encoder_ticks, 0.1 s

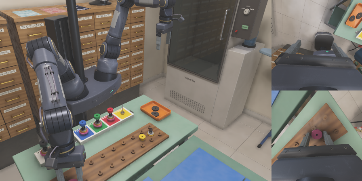R joints 32 39 -5 61 -14 58 -159, 524 -578 26, 16 -10 -98, -80 -60 -7, 47. L joints -24 14 -11 78 -17 93 13, 443 213 260, 0 0 -100, 0 -100 0, 110. Torso joints 460. Base. Camera 928 -832 624, -46 73 -50, 84 54 1
2417,2492,1991,2738,1890,2706,243,47,1778,2211,1922,2934,1856,3101,2193,110,460,0,0,2048

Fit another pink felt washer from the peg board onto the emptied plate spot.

2417,2493,1991,2735,1891,2709,242,32,1778,2211,1922,2934,1856,3101,2193,110,460,0,0,2048
